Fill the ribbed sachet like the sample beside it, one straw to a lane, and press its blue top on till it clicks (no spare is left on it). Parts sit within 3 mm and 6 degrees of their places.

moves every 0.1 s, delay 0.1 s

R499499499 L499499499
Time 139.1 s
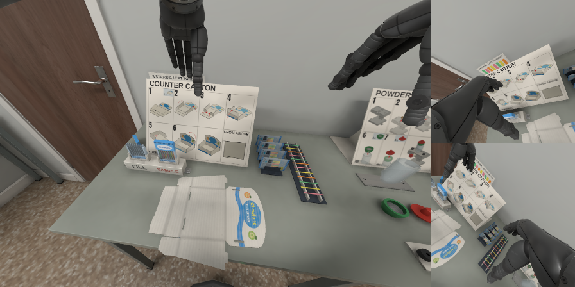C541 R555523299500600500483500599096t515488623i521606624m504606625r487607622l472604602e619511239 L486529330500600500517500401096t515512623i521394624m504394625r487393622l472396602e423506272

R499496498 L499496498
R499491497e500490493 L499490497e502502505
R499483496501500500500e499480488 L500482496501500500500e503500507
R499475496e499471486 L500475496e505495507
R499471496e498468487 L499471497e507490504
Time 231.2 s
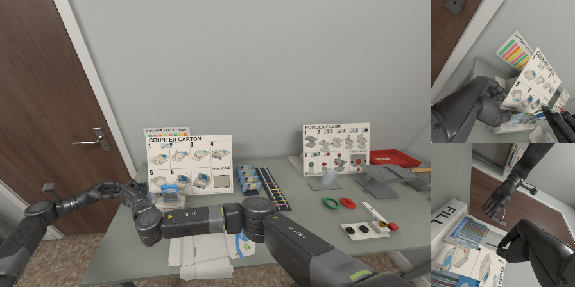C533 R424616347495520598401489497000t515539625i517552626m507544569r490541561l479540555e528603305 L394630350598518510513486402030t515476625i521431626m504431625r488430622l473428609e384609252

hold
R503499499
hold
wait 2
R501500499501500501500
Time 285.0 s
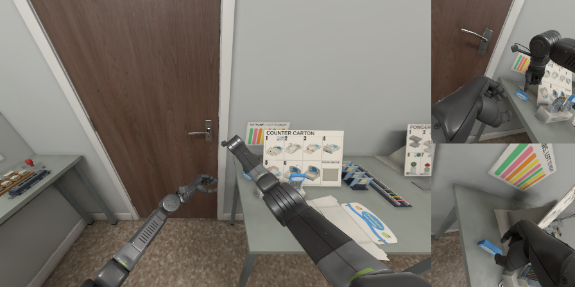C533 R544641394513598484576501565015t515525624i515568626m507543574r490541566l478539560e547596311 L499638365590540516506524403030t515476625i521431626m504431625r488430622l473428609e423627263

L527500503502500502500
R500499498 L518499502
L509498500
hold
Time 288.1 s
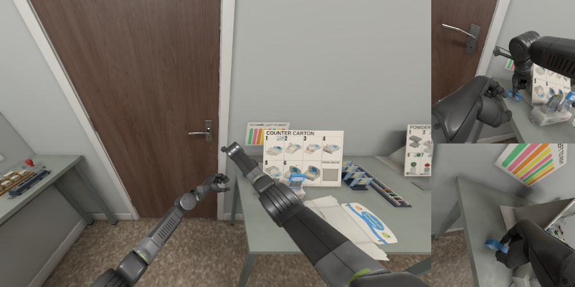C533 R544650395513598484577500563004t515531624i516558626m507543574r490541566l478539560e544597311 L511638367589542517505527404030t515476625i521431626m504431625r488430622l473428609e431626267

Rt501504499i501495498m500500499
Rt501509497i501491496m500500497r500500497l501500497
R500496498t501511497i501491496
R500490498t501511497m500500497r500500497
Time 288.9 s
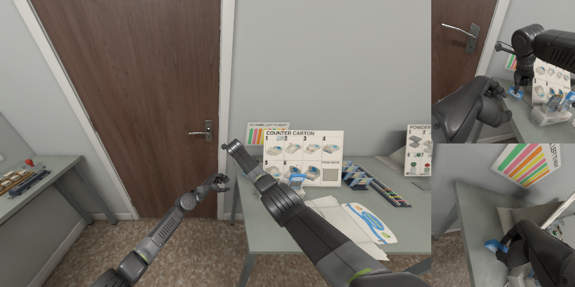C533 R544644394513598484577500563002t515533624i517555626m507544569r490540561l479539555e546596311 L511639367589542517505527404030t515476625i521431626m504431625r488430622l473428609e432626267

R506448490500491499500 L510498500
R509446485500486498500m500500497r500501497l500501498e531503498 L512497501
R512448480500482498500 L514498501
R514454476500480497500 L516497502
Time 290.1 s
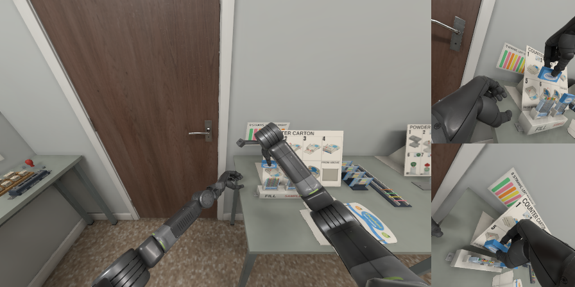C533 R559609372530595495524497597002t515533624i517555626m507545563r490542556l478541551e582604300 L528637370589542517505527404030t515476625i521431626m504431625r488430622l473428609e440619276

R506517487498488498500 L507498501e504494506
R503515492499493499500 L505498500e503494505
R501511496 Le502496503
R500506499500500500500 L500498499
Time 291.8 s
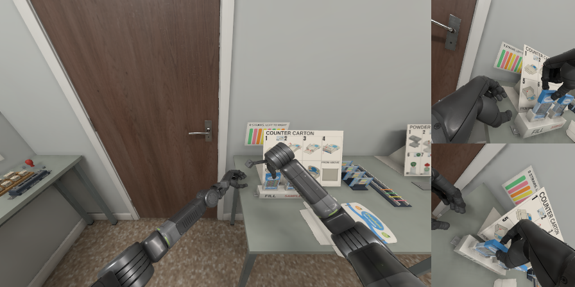C533 R564622367531595499509498600002t515533624i517555626m507545563r490542556l478541551e591610289 L532636371589542517505527404030t515476625i521431626m504431625r488430622l473428609e442616278

R504501499500500510500
R502501499
R500501498500500503500 L499499499
L499499499
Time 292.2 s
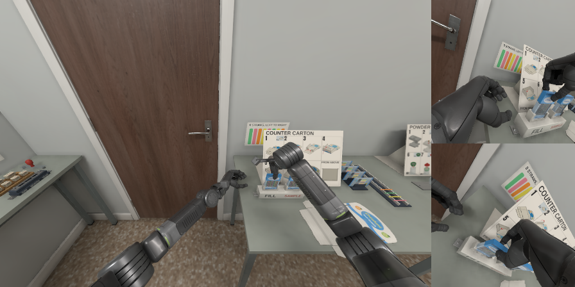C533 R565623367521598499509499600002t516533624i517555626m507545563r490543556l478542551e593611286 L532636371589542517505527404030t515476625i521431626m504431625r488430622l473428609e442616278

hold
R499501499
hold
hold
Rt501504499i500495498
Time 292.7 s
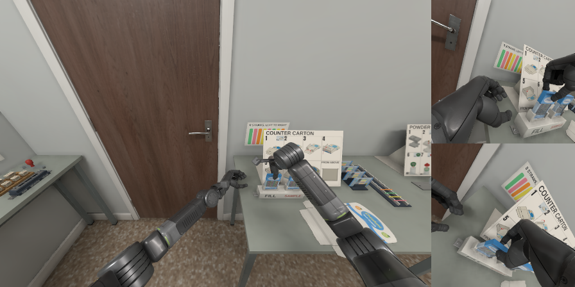C533 R565623367520598499509499600002t516533624i517555626m507545563r490543556l478542551e593611286 L532636371589542517505527404030t515476625i521431626m504431625r488430622l473428609e442616279

Rt500499500i500499500
Ri500501500
Rt500499500i500502500
Rt500498500i500502500
Rt500497500i500503500
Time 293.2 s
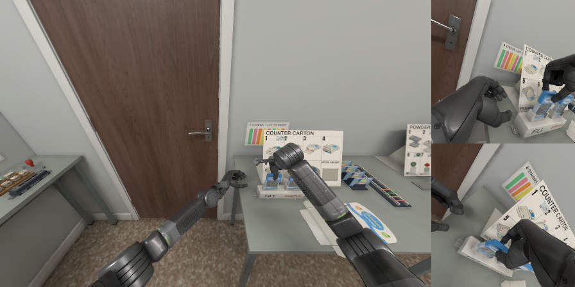C533 R565624367520598499509499600005t515531624i516557626m507545563r490543556l478542551e593611285 L532637371589542517505527404030t515476625i521431626m504431625r488430622l473428609e442616279

Rt500494500i499509499m500499504r500498504l501498502
Rt500497500i499507499r500499504l500499503
Rt500500501m500498505r500498507l501498505
Rt500502500m500500506l500499504
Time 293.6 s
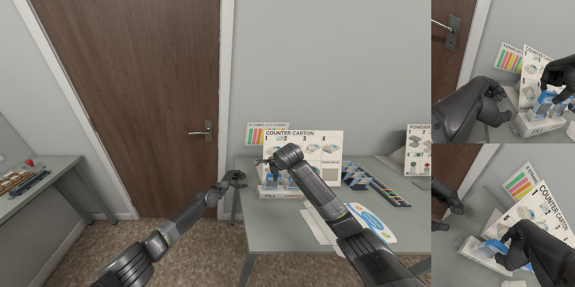C533 R565624367520598499508499600011t515527624i516563625m507544565r490542558l478541552e593611285 L532636371589542517505527404030t515476625i521431626m504431625r488430622l473428609e442616278

R499495499t500502500r500500503l500500502
R499490498m499501504r500500502l500500502
R499483497501499503500r500500502
R501480495501497508500m500500502r500500502
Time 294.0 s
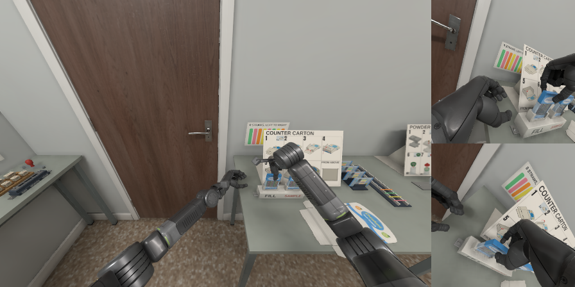C533 R565623367520598499508499600011t515528624i516565625m507543572r490541563l478540557e593611286 L532637371589542517505527404030t515476625i521431626m504431625r488430622l473428609e442616278

R502482495500495513500r500500502l501500501
R503490494500495515500l501500501
R502496492500496512500
R500500487500498507500
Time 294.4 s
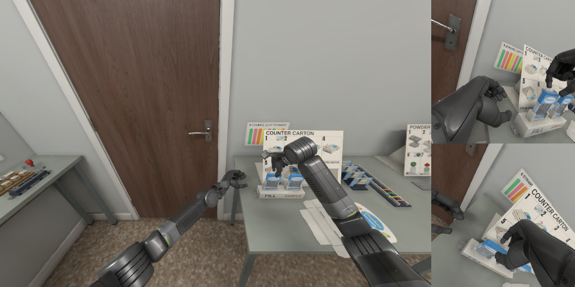C533 R565617366506600500503499600011t515528624i516566625m507543574r490541566l479540559e595610284 L532636371589542517505527404030t515476625i521431626m504431625r488430622l473428609e442616279

R499501487
R499504492
R499505497
R499505499
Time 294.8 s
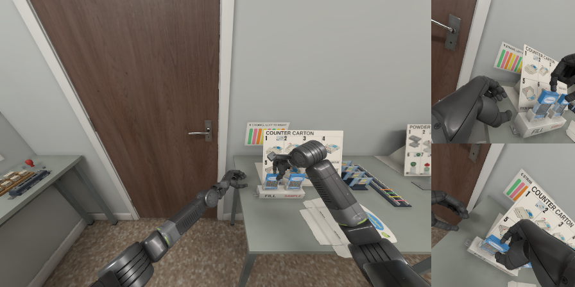C533 R565618362500600500502500600011t515528624i516566625m507543574r490541566l479540559e597612280 L532636371589542517505527404030t515476625i521431626m504431625r488430622l473428609e442616279

R500506499
R500508499i499501501
R500510498
R499512498
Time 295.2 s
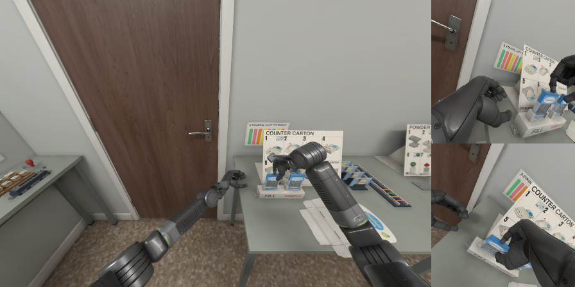C533 R565619363500600502502498600010t515528624i516564625m507543574r490541566l479540559e598613280 L532636371589542517505527404030t515476625i521431626m504431625r488430622l473428609e442616279

R500514498i499503501
R500515499
R500516498i499504501
Ri499505502
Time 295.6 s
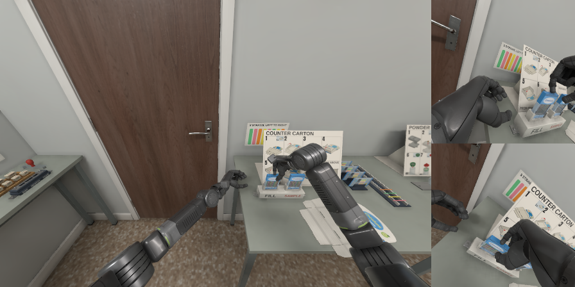C533 R565619363499600504502496600009t515528624i515562624m507543574r490541566l479540559e598613279 L533636371589542517505527404030t515476625i521431626m504431625r488430622l473428609e443616279

R499513498i499506502
R500508498i499506502
R500503498i499506502
R500496499i499506502
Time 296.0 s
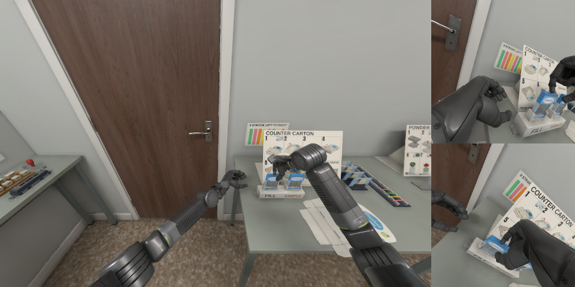C533 R565619363499600504502497600010t515528624i515563625m507543574r490541566l479540559e598613280 L533636371589542517505527404030t515476625i521431626m504431625r488430622l473428609e443616280

R499491498i499505501
R499486497
R499485495i500498499
R499489496i501497499
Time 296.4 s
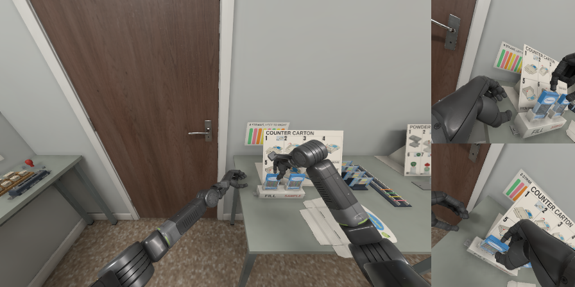C533 R565617362500600501502499600013t515528624i514569627m507544574r490541566l479540559e597611281 L532636371589542517505527404030t515476625i521431626m504431625r488430622l473428609e442616278

R499494497i501497499
hold
hold
hold
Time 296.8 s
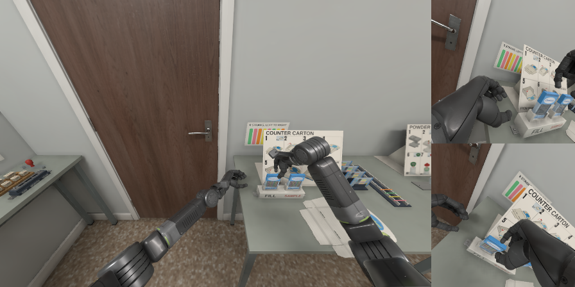C533 R565614361500600500502500600011t515528624i516566625m507544574r490541566l479540559e598611282 L532636371589542517505527404030t515476625i521431626m504431625r488430622l473428609e442616279

R499493496500499500500t500496500i500503500 L497494496t500502500i500498500m500498500r500498500l500498500
R500487492501499501500t500491500i500509500 L492489493t500508500i500492500m500492500r500492500l500492500
R501481483503497503500t500487500i499513500 L486483490t500510500i500491500m500490500r500491500l500491500e492514486
R502479474504496504500 L481477488m500493500e483511489
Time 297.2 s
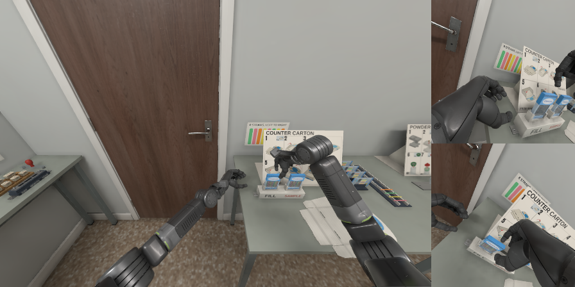C533 R565611359499600501501499600020t515522624i516572625m507544574r490541566l479540559e598610282 L531634369589542517505527404040t515480625i521425626m504426625r488425622l472423610e442619276

R502475466t500494500e518494485 L478471485r500497500e475508490
R501471462500500500500e526479489 L475468482e475508489
R498470464497502498500e530466496 L476469483e478507490
R496472469496503496500e529459501 L479473485
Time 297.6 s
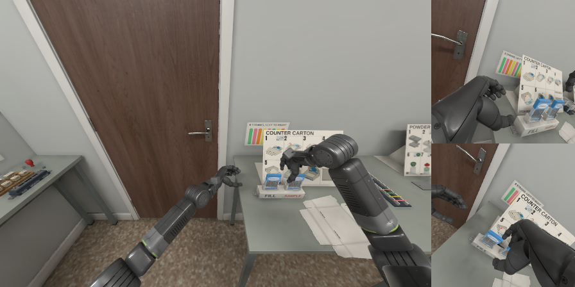C533 R566602347497600504498496600032t515514624i515579625m506544574r490541566l479540559e605607277 L522624364589542517505527404050t515486625i521421626m504421625r488420622l472419609e434623272

R496478477496503497500e522464502 L485480489
R498484483e517472498 L489486492
R499491490e510484496 L494492496
R499496496500500500500e505493497 L497496498
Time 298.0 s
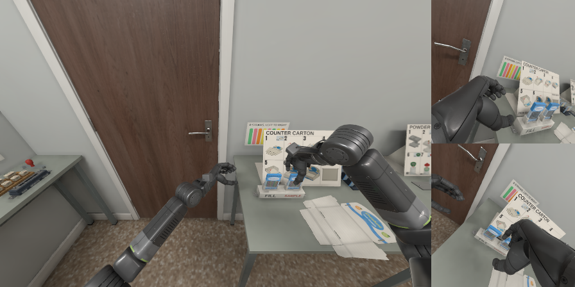C533 R565594339500600500501500600032t515514624i515579625m506544574r490541566l479540559e614594277 L517617361589542517505527404050t515486625i521421626m504421625r488420622l472419609e429624269

hold
hold
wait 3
R498499499
hold
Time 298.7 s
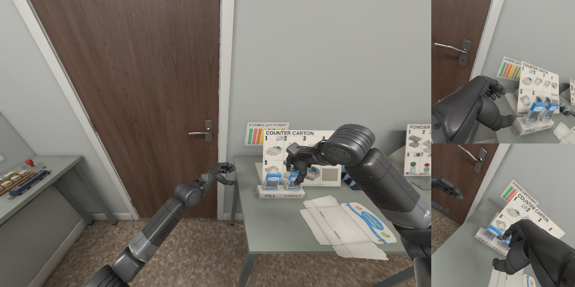C533 R565594339500600500501500600032t515514624i515579625m506544574r490541566l479540559e615592276 L516617361589542517505527404050t515486625i521421626m504421625r488420622l472419609e428624269

hold
hold
hold
hold
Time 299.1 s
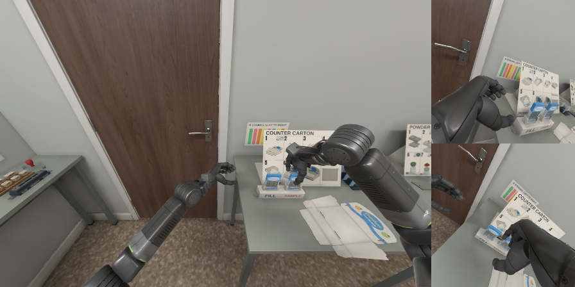C533 R565594339500600500501500600032t515514624i515579625m506544574r490541566l479540559e615592276 L516617361589542517505527404050t515486625i521421626m504421625r488420622l472419609e428624269

hold
hold
hold
hold
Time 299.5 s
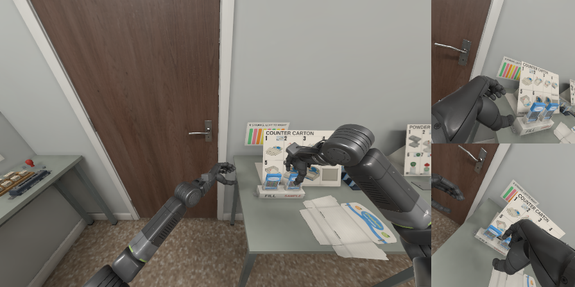C533 R565594339500600500501500600032t515514624i515579625m506544574r490541566l479540559e615592276 L516617361589542517505527404050t515486625i521421626m504421625r488420622l472419609e428624269

done
